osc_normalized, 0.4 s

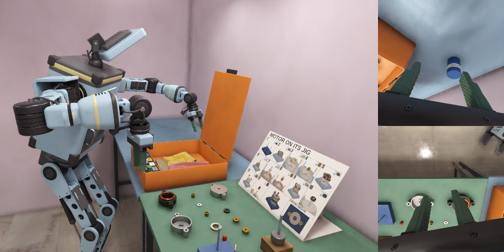R 424 -454 246, 0 -1 -100, -64 77 0, 36. L 585 391 140, 33 -21 -92, 53 85 0, 68. Base. Camera 660 -1285 642, -8 96 -28, 99 10 5

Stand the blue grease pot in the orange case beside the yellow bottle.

[0.000, 0.000, 0.000, 0.000, 0.000, 0.000, 0.35, 0.406, 0.020, -0.164, 0.006, 0.009, 0.112, -0.23, 0.000, 0.000, 0.000]
